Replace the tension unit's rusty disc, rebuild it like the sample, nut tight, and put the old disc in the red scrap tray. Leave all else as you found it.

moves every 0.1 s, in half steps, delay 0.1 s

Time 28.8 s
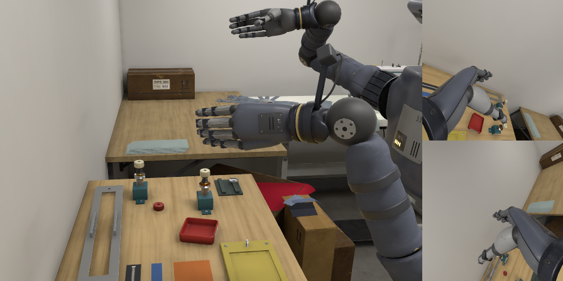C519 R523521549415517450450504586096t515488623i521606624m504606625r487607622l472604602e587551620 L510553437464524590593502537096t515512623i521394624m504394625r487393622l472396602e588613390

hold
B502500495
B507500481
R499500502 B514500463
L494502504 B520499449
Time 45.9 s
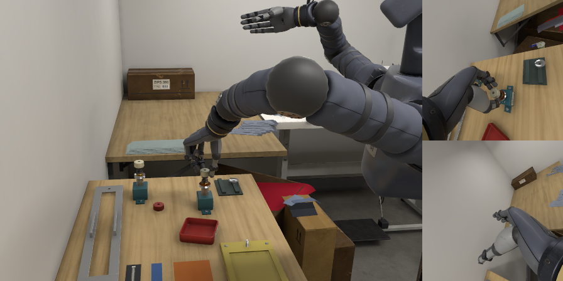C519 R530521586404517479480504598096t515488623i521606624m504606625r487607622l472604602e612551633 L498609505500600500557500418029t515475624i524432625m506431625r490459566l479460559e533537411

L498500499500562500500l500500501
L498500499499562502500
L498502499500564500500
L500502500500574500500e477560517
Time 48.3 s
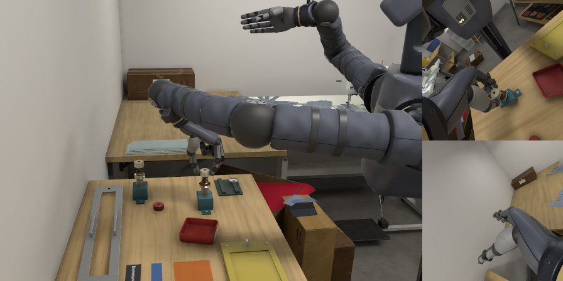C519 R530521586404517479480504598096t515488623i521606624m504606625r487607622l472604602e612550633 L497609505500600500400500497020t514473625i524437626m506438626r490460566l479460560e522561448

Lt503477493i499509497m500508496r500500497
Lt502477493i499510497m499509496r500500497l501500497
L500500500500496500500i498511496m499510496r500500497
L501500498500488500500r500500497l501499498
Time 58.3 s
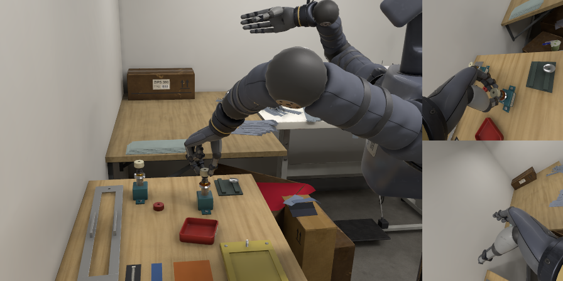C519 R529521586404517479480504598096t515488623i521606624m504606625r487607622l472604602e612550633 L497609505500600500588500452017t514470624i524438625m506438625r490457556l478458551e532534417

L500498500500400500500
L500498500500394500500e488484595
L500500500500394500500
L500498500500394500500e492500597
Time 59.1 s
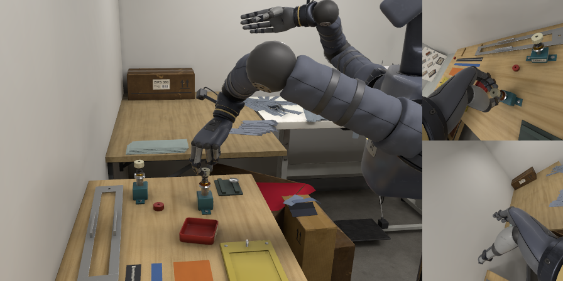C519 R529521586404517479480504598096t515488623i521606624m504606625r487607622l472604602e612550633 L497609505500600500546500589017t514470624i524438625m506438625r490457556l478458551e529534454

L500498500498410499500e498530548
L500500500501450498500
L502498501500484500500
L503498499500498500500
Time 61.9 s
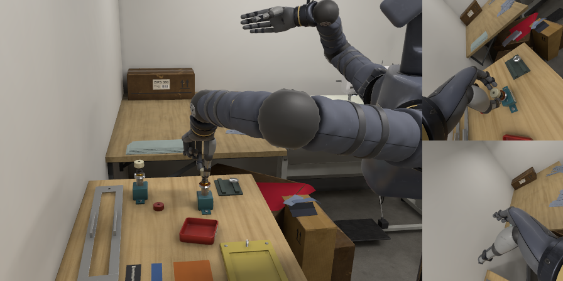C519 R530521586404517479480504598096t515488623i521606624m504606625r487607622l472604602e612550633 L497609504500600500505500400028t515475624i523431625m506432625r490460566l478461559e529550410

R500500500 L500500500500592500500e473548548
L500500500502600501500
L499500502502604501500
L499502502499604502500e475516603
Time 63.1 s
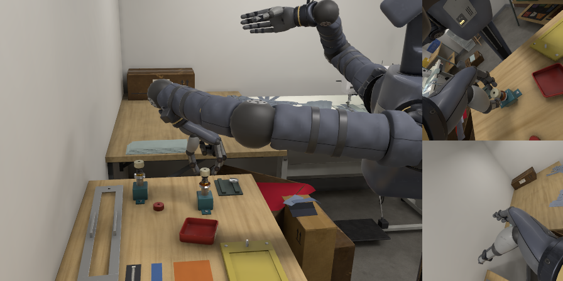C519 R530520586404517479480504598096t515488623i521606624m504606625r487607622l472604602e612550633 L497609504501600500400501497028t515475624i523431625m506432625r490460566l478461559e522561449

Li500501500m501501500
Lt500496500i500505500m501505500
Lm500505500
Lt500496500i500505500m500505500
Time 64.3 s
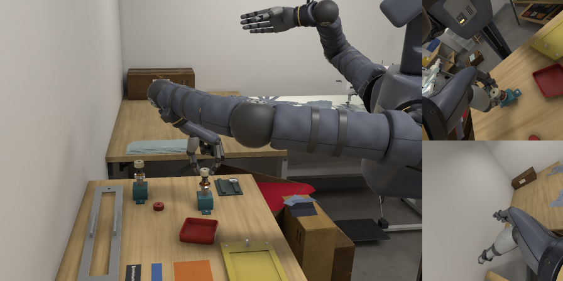C519 R530521586404517479480504598096t515488623i521606624m504606625r487607622l472604602e612550633 L497609505500600500400500495018t515470624i523437625m506438625r490460562l479460555e522561448

L500500500500466500500r500500497l500500498e502494465
L501500498500442500500
L501500498499416502500r500499497l500499498
L501500498502400501500e509494395
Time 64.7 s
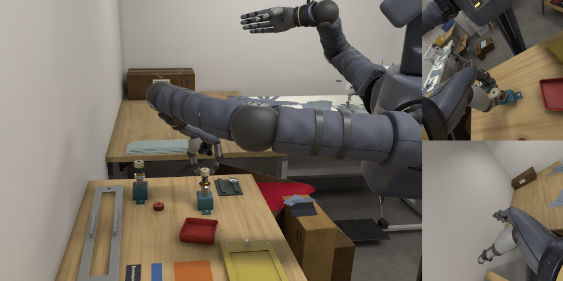C519 R530521586404517479480504598096t515488623i521606624m504606625r487607622l472604602e612550633 L497609505500600499412499453018t515471624i523437625m506438625r490459559l479460553e522561436

L501500498502394501500
L501500498500394500500t502479493r499499498l500499499e526478401
L501500498502396501500
L500500500502402501500e532454433
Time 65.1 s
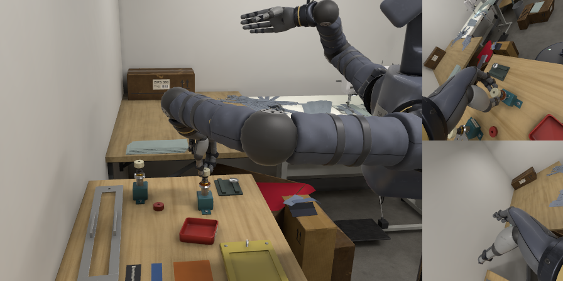C519 R530521586404517479480504598096t515488623i521606624m504606625r487607622l472604602e612551633 L497609505500600499472499404018t514471624i523437625m506438625r490458556l478459552e526556415

L502500501502412501500e528436461
L502500501502422501500e527422484
L502500501500430500500
L502498501500436500500
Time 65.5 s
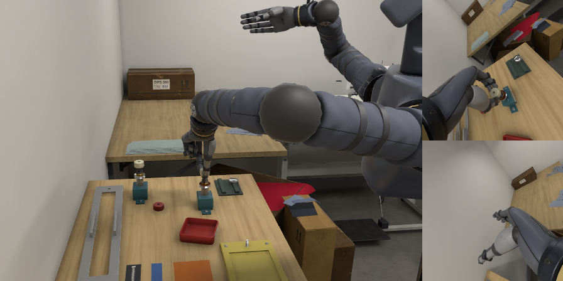C519 R529520586404517479480504598096t515488623i521606624m504606625r487607622l472604602e612550633 L497609505500600500533500405018t514470624i523437625m506438625r490458556l478459551e532540410

L502500501500438500500
L502500501500438500500e512450532
L502500501498436499500e497490520
L502500501498434499500t505480494r500499500l500500499e484520516
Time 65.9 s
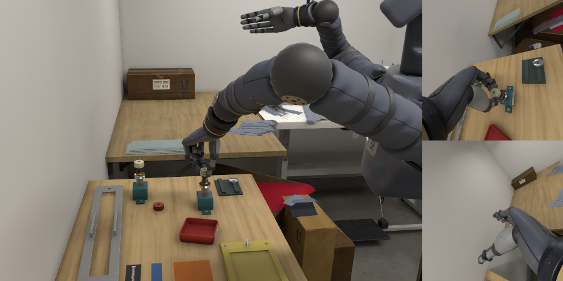C519 R530521586404517479480504598096t515488623i521606624m504606625r487607622l472604602e612550633 L497609505501600500572500431018t513470624i523437625m506437625r490458556l478459551e535531415

L500500500499426502500e478522526
L500500500499410502500
L501500503498398499500
L501500503498394499500e487484599
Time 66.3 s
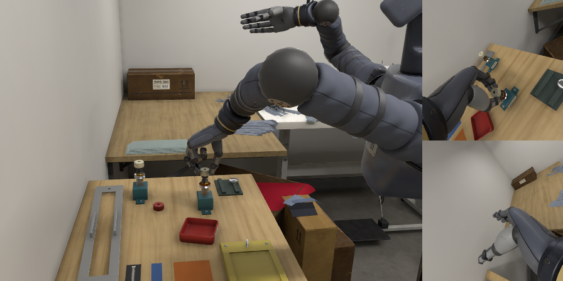C519 R530520586404517479480504598096t515488623i521606624m504606625r487607622l472604602e612550633 L497609504501600501599500490018t514470624i523437625m506438625r490457556l478459551e530532426

L499500502497394501500
L499500502497394501500e493502601
L499500502498394499500
L499500502498394499500e497520583
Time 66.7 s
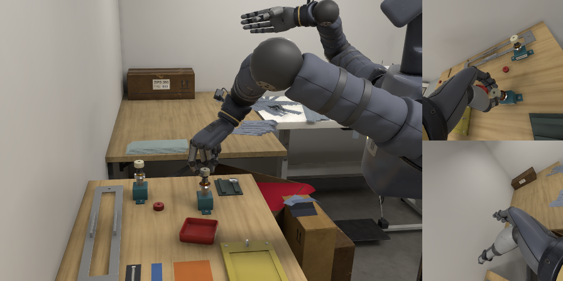C519 R530521586404517479480504598096t515488623i521606624m504606625r487607622l472604602e612550633 L497609504500600501576500565018t514471624i523437625m506438625r490457556l478459550e529532446

L499500502498394499500e502516579
L499500502499394497500
L499500502499412497500t505479493
L499500502498452499500
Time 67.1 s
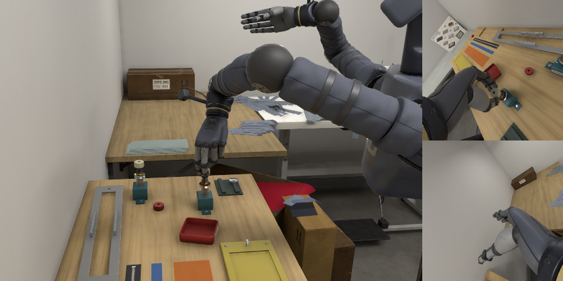C519 R530520586404517479480504598096t515488623i521606624m504606625r487607622l472604602e612550633 L497609505500600500512500599018t514471624i523437625m506438625r490457556l478459550e529538460

L499500502500486500500
hold
hold
L497500501501504498500t503487496i499507498m500506498
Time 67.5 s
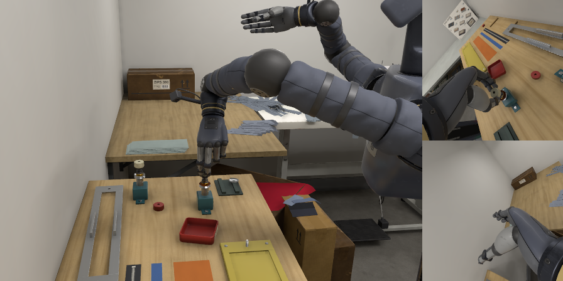C519 R530520586404517479480504598096t515488623i521606624m504606625r487607622l472604602e612550633 L497609505499600500505500600018t514471624i523437625m506438625r490457556l478459550e528539460

L499500502501512498500t500498500i500501500m500501500
L499500502500528500500t500501500i500499500m500499500e504484493
L499500502500550500500t500502500i500498500m500498500
L500500500501576498500t500503500i500497500m500497500
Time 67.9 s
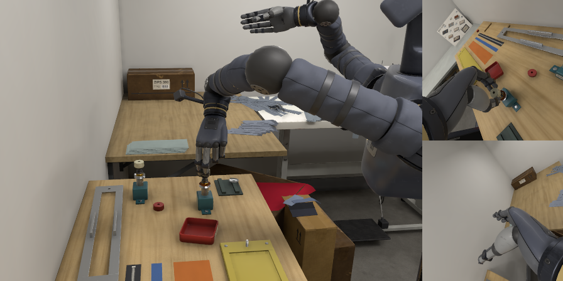C519 R530521586404517479480504598096t515488623i521606624m504606625r487607622l472604602e612550633 L497609505499600500527500596022t514473624i524435625m506436625r490457556l478459550e529536458

L500500500501594498500t500503500i500497500m500497500e506470447
L500498500500602500500
L503498499500604500500m500498500r500501502l500501501e499492417
L503500499500602500500i500499500m500498500l500501503e495510405
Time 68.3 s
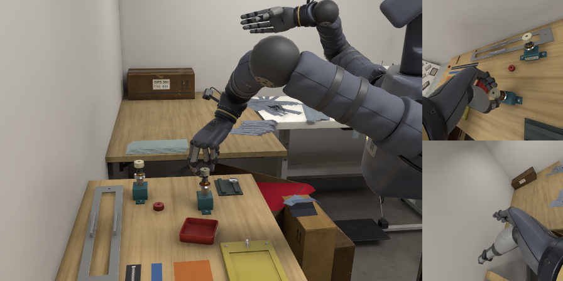C519 R530521586404517479480504598096t515488623i521606624m504606625r487607622l472604602e612551633 L497609505500600500586500551027t514475624i524433625m506433625r490458557l478459551e529531443

L499500497500602500500r500502506l501502506
L498500499500604500500i500499500r500501504
L500500500500602500500l501500502e512518405
L501500498500596500500r500500502l501500502
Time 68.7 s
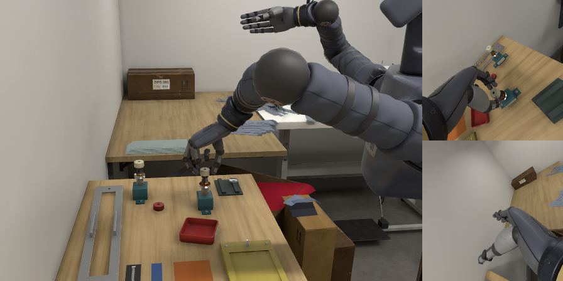C519 R529521586404517479480504598096t515488623i521606624m504606625r487607622l472604602e612550633 L497609505500600499597500475029t514475624i524432625m506431626r490459562l478461556e530535422

L500500500502592501500t501500500e513524431
L498500499503582499500r500500502l500500502
L496500499501572498500r500500502l500500502
L498500499501568498500r500500502
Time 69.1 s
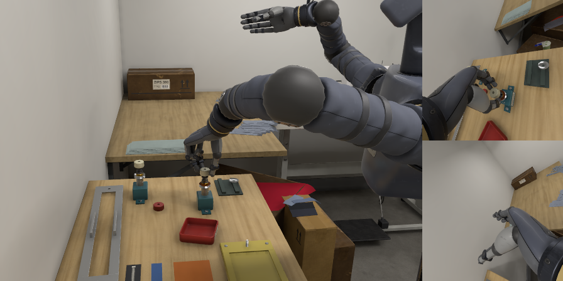C519 R530521586404517479480504598096t515488623i521606624m504606625r487607622l472604602e612550633 L497609505500600499563500422029t515475624i524431625m506431626r490459564l478461558e532540410

L498500499500566500500e496532486
L498500499502566501500r500501501
L500500500500566500500
L498502499500570500500e480554514
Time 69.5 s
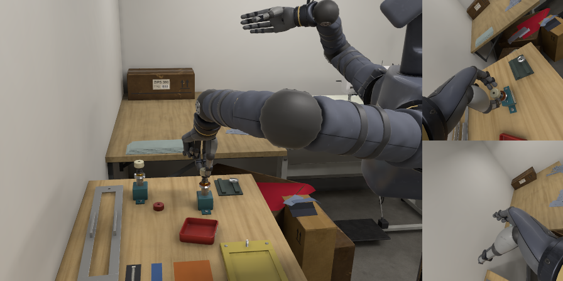C519 R530521586404517479480504598096t515488623i521606624m504606625r487607622l472604602e612551633 L497609505500600500517500402029t515475624i524431625m506431626r490460566l478461559e530550408

L500502500500582500500
L500502500500594500500e474544550
L500500500500600500500
L499500502500604500500
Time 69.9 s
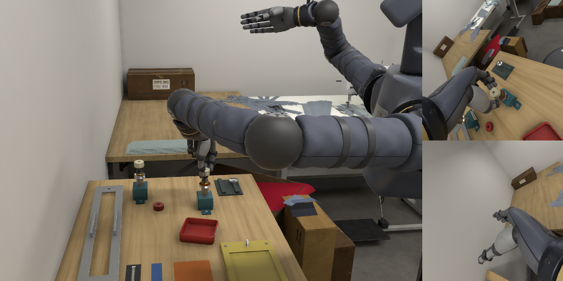C519 R530521586404517479480504598096t515488623i521606624m504606625r487607622l472604602e612550633 L497609504500600500451500413029t515475624i524431625m506431626r490460566l478461559e525560419

L499500502499604502500e478514602
L500500500499604502500
L500500500499604502500e491496611
L502500501497592501500
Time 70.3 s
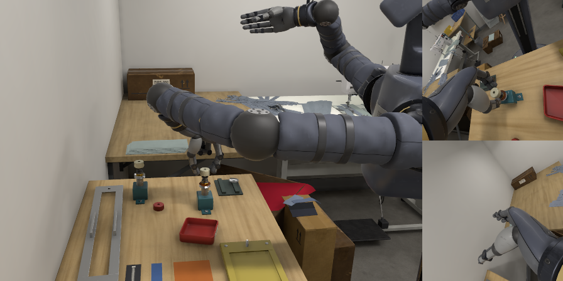C519 R530521586404517480480504598096t515488623i521606624m504606625r487607622l472604602e612550633 L497609505501600501403501474029t515475624i524431625m506431626r490460566l478461559e521562442

L500498500497552501500
hold
hold
hold
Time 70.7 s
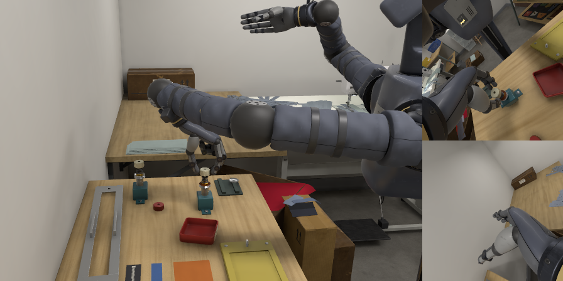C519 R530521586404517479480504598096t515488623i521606624m504606625r487607622l472604602e612550633 L497609505501600501400501496029t515475624i524431625m506431626r490460566l478461559e522562448

L500500500
Lt500498500i500502500m500502500
Lt500495500i500505500m500506500
hold
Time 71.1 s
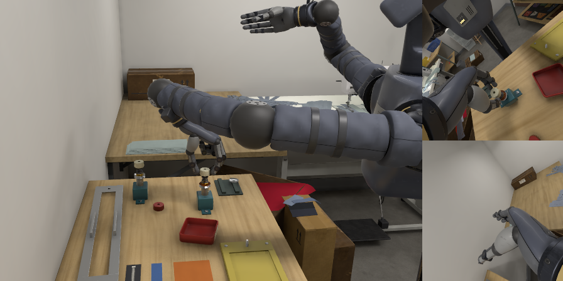C519 R530521586404517479480504598096t515488623i521606624m504606625r487607622l472604602e612550633 L497609505500600500400500496025t515474624i524434625m506434626r490460566l478461559e522562448

Lt500496500i500505500m500506500
Lt500501500i500505500m500501500
Lt500497499i500501499m500502499
Lt501488497i499504498m500505497r500499498l500500499
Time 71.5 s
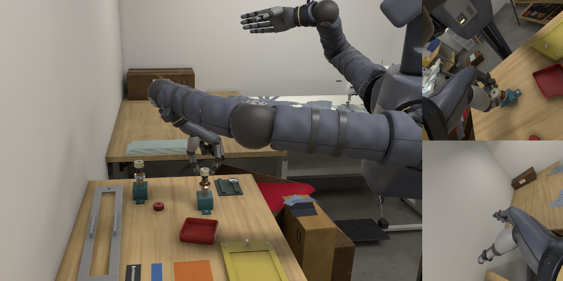C519 R530521586404517479480504598096t515488623i521606624m504606625r487607622l472604602e612550633 L497609505500600500400500496021t515473625i524437626m506437626r490460566l478461559e522562448

Lt501482495i499506498m500508497r500500497l501500497
Lt501484496r500500497
Li499507498r500500497l501499497
L503500499500496500500t501486496r500500497
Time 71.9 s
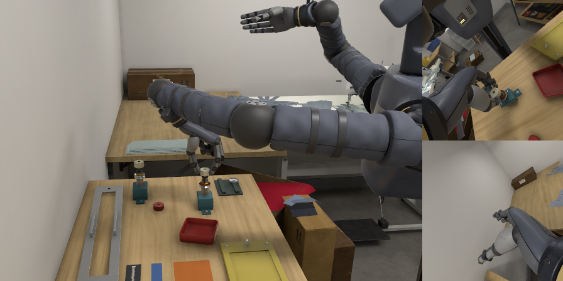C519 R530521586404517479480504598096t515488623i521606624m504606625r487607622l472604602e612550633 L497609505500600500400500496018t515471624i524437625m507437625r490460562l479461556e522562448

L501500498500482500500r500500497l500500498
L500500500500464500500t501485496r500500497l500500498
L500500500500438500500l500499498e499498441
L500500500500412500500r500499497l500499498
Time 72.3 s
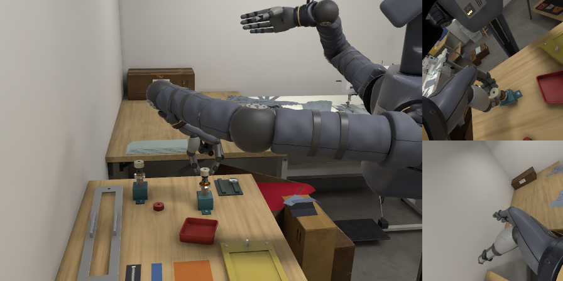C519 R530521586404517479480504598096t515488623i521606624m504606625r487607622l472604602e612550633 L497609505500600500405500468018t515471624i524437625m507438625r490460559l479460553e521562441

L501500498500400500500t502485496l500499498e510494396
L501500498502396501500t503483495i498508498m499509497
L500500500500394500500t503481494m499510496r500499499l500499499e526482401
L500500500500394500500t503479493i498509497m499510495
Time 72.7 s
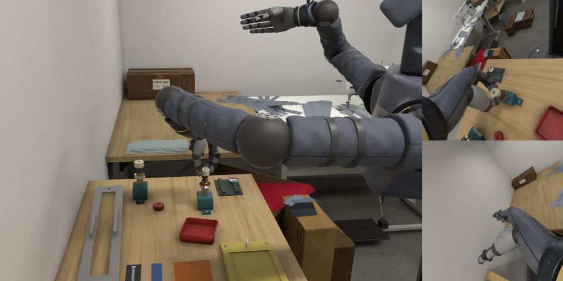C519 R530520586404517479480504598096t515488623i521606624m504606625r487607622l472604602e612550633 L497609505500600499456499410018t515471624i524437625m506438626r490459557l478459551e525559418

L500500500502404501500t503479493r500498499e530448436
L500500500502416501500
L500500500500422500500e525426483
L500500500500428500500
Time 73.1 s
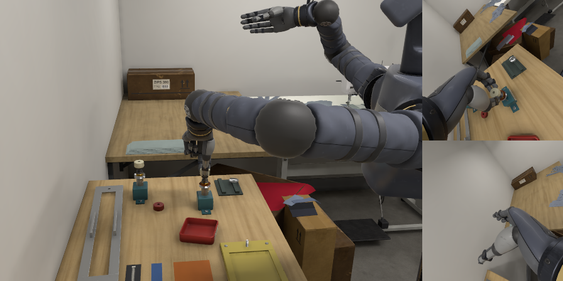C519 R530521586404517479480504598096t515488623i521606624m504606625r487607622l472604602e612550633 L497609505500600500521500402018t515470624i523437625m506438625r490457556l478458551e531546409

L502498501500432500500
L502500501500434500500t503483495i499508498m500508497
L500500500500434500500t503485495e503474522
L500500500500430500500t503482494i499509497e487518513
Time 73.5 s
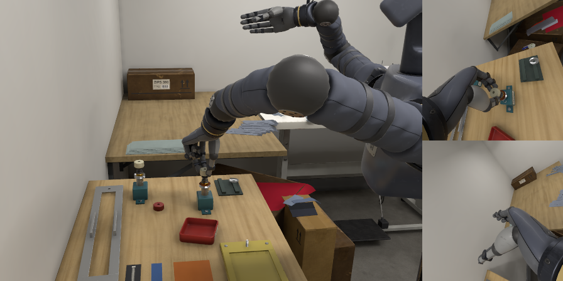C519 R530521586404517479480504598096t515488623i521606624m504606625r487607622l472604602e612550633 L497609504500600500566500425018t515470624i524437625m506437625r490457556l478458551e534534413

L499500502500426500500t503480494i498510497m500511496e477536517
L499500502500414500500
L499500502500402500500
L499500502498396499500t503480493m499510496
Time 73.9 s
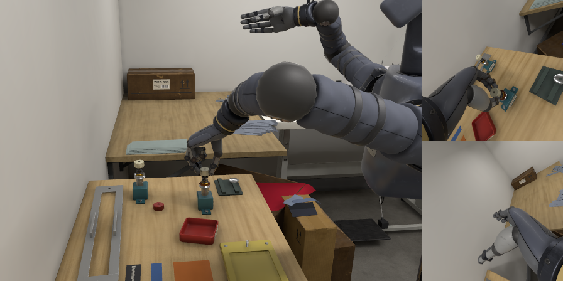C519 R530520586404517479480504598096t515488623i521606624m504606625r487607622l472604602e612550633 L497609504500600500598500479018t515470624i523437625m506438625r490457556l478458551e529537422

L499500502498394499500e485490599
L500500500500392500500
L500500500500392500500e493506595
L500500500499394497500e498504592
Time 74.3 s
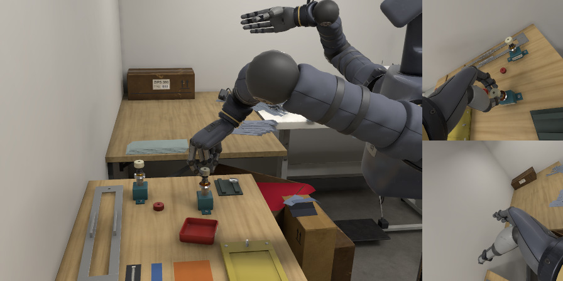C519 R530521586404517479480504598096t515488623i521606624m504606625r487607622l472604602e612550633 L497609505499600501583500556018t515471624i523438625m506438625r490457556l478458551e527537442

L500500500499394497500
L500500500499392497500e499524571
L500500500499396497500e507514566
L502500501501430498500
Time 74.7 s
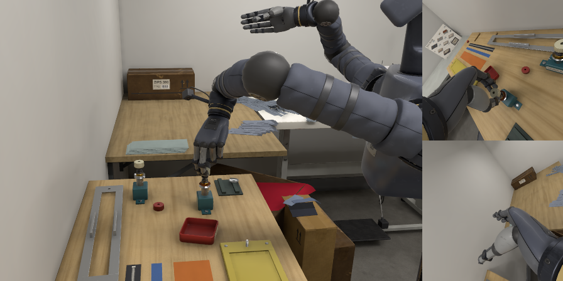C519 R530521586404517479480504598096t515488623i521606624m504606625r487607622l472604602e612550633 L497609505499600500518500598018t514471624i523438625m506438625r490457556l478458551e528539458

L502500501501472498500
hold
Lt503484496i499507498m500507497
Lt502488497i500505498m500505498
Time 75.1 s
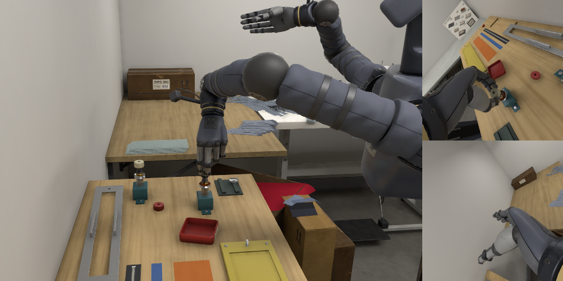C519 R530521586404517479480504598096t515488623i521606624m504606625r487607622l472604602e612550633 L497609505500600500505500600018t515471624i523438625m506438625r490457556l478458551e528540460

L500500500500504500500t501495499i500502499m500502499
L500500500500508500500t500501500i499500500m500499500
L500500500500524500500t500502500i499499500m500499500
L500500500500544500500t500503500i500497500m500497500e504480482
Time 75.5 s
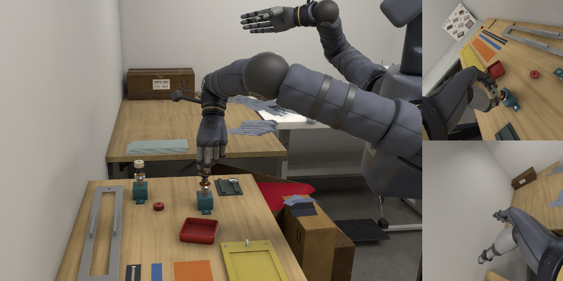C519 R530521586404517479480504598096t515488623i521606624m504606625r487607622l472604602e612550633 L497609505500600500515500599021t515473624i523436625m506437626r490457556l478458551e528540459

L500500500500568500500t500503500i500496500m500496500
L500500500501590498500e505468449
L500498500501602498500t500501500i500498500m500497500r500502502l500501501
L501498498500604500500r500502506l501502505
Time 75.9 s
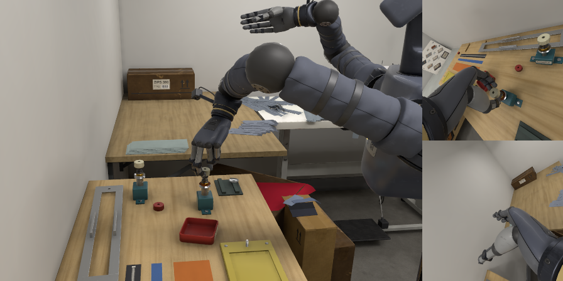C519 R530521586404517479480504598096t515488623i521606624m504606625r487607622l472604602e612550633 L497609505500600500571500570028t515475624i523432625m506432626r490458556l478458551e529533448

L501500498502602501500m501499500r500500505l500501504e506486415
L500500500502602501500r500501503l501502504
L502500501500604500500r500500502l501502503e510506404
L501500498500602500500l501501503
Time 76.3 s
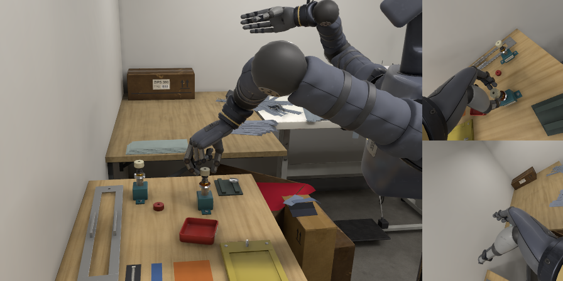C519 R530521586404517479480504598096t515488623i521606624m504606625r487607622l472604602e612550633 L497609505500600500600500498029t515475624i523432625m506432626r491459562l479461557e530532429

L499500497500596500500r500500502e513522413
L499500497500590500500r499500502e515514433
L500502500501582498500l500500501e513512450
L498500499503572499500r500500502l500500501
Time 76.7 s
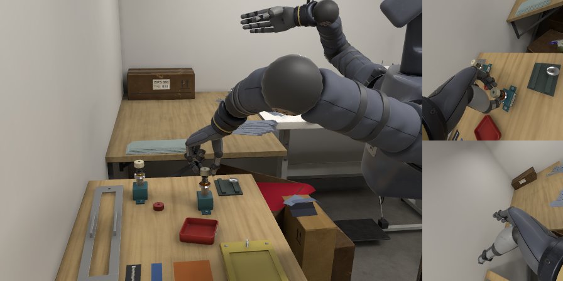C519 R530520586404517479480504598096t515488623i521606624m504606625r487607622l472604602e612550633 L498609505500600499575500434029t515475624i523432625m507432626r490459564l479461559e533536414

L496500499503564499500
L498500499500562500500e495528484
L498500499500564500500
L498500499500566500500
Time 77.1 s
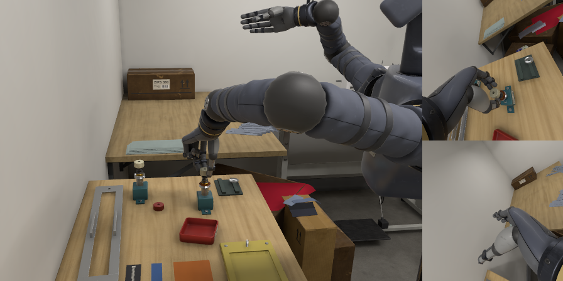C519 R530520586404517479480504598096t515488623i521606624m504606625r487607622l472604602e612550633 L497609505500600500535500406029t515475624i523432625m507432626r490459565l479461559e532543409

L500502500500570500500
L500500500500580500500e477558524
L500500500500590500500
L500500500500598500500e472540564
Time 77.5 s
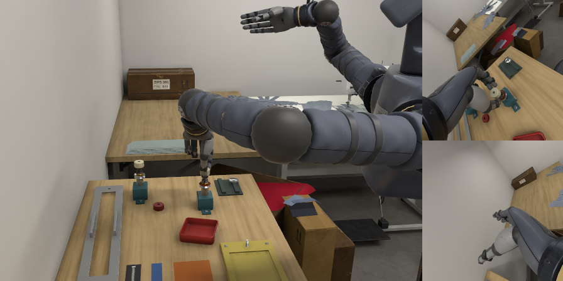C519 R530521586404517479480504598096t515488623i521606624m504606625r487607622l472604602e612550633 L497609505500600500476500403029t515475624i523432625m507432626r490459566l479461559e527556414

L500502500500602500500
L501502503500604500500e478516596
L502500501499604502500
L500498500499606502500
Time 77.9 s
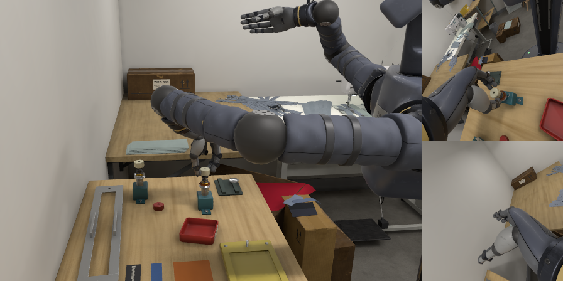C519 R529521586404517479480504598096t515488623i521606624m504606625r487607622l472604602e612551633 L497609505500600501415501448029t515475624i523432625m507432626r490459566l479461559e522561433

L500500500497602501500e496496609
L500500500497568501500
L498500499497526501500
hold
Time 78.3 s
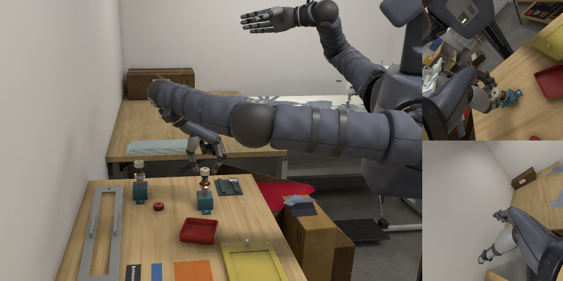C519 R530521586404517479480505598096t515488623i521606624m504606625r487607622l472604602e612550633 L497609505501600501400501496029t515475624i523432625m507432626r490459566l479461559e522561448

L499500497
L501498498499500502500
hold
L500500500t500495500i501505500m500506500
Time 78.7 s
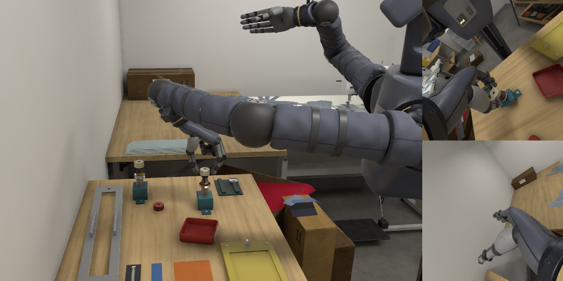C519 R530521586404517479480504598096t515488623i521606624m504606625r487607622l472604602e612550633 L497609505500600500400500497029t515475624i523432625m507432626r490459566l479461559e522561448

hold
Lt500495500i500505500m500506500
Lt500501500i500505500m500506500
Lt501499500i500501500m500502499
